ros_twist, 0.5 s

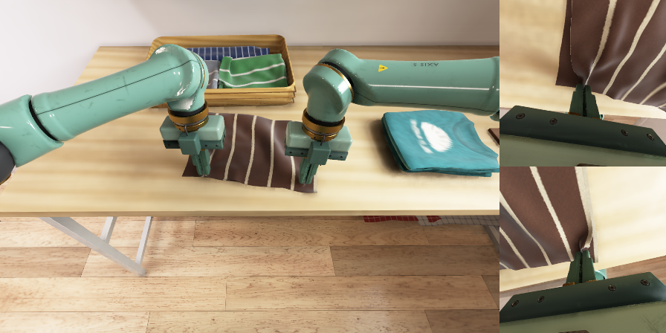R 478 -118 804, -18 5 -98, -9 -100 -3, 2. L 501 100 803, -18 -5 -98, -7 -100 6, 3. Base. Head 0 54. Camera 196 0 1236, 58 0 -81, 0 -100 0

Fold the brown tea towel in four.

right_twist: {linear: {x: 0.018, y: 0.003, z: -0.011}, angular: {x: -0.11, y: -0.17, z: 0.01}}
right_gripper: {position: 0.005}
left_twist: {linear: {x: 0.015, y: 0.001, z: -0.014}, angular: {x: 0.12, y: -0.17, z: -0.01}}
left_gripper: {position: 0.005}
cmd_vel: {linear: {x: 0.000, y: 0.000}, angular: {z: 0.000}}
head: {pan: 0.00, tilt: 0.00}
